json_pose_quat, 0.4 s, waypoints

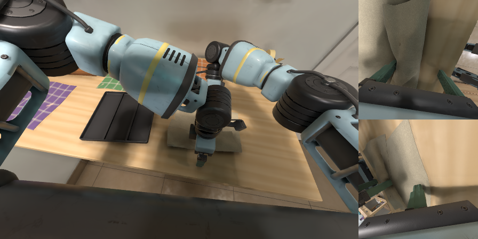R 562 -82 16, -53 5 -84, 84 -8 -54, 0. L 385 -53 18, -1 -1 -100, -100 10 1, 105. Base. Head 5 55. Camera 207 6 430, 57 5 -82, 9 -100 0
{"right": {"position": [0.562, -0.082, 0.016], "rotation": [0.207, -0.710, -0.646, 0.188], "gripper": 0.000}, "left": {"position": [0.385, -0.053, 0.018], "rotation": [0.007, 0.672, -0.740, 0.001], "gripper": 0.105}, "base": [0.000, 0.000, 0.000], "head": [0.087, 0.961]}

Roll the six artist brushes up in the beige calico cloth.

{"right": {"position": [0.575, -0.083, 0.014], "rotation": [0.205, -0.711, -0.646, 0.187], "gripper": 0.004}}
